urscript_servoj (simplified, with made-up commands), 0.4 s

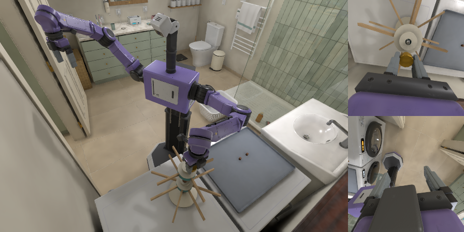R joints 169 37 27 63 67 159 114, 431 -413 580, 0 0 -100, 0 -100 0, 94. L joints 114 59 84 82 -29 -135 134, 535 375 346, 0 0 -100, -86 50 0, 35. Torso joints 824. Base. Camera 910 449 1022, -64 -31 -70, -46 88 4
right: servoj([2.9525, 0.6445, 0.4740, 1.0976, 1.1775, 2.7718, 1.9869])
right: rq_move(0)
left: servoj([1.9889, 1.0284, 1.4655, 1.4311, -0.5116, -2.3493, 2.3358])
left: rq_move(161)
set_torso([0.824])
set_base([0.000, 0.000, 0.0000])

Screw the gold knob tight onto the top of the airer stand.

left: servoj([2.0077, 1.0481, 1.4414, 1.5495, -0.5122, -2.3103, 2.4048])
left: rq_move(187)
set_base([0.000, 0.000, 0.0002])
